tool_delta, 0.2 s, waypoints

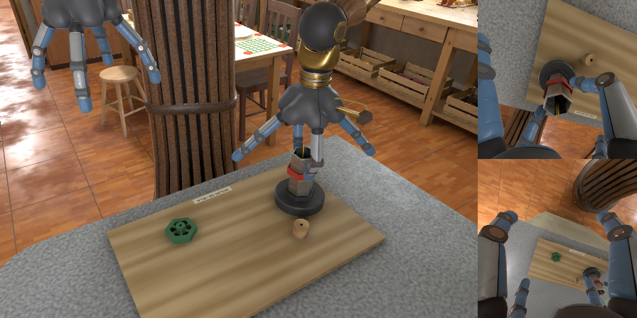R -277 282 673, 0 100 0, 99 0 11, 195, tips 0 -110 179, 109 0 179, 0 109 179, -109 0 179. L 140 460 645, -1 100 0, 9 0 -100, 74, tips 0 47 179, 146 0 158, 0 -47 179, -146 0 158. Camera 1522, 0 58 82, 100 0 0

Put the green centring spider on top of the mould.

R501500500500500500500 L475508425499501499499t500499500m500501500r500500500
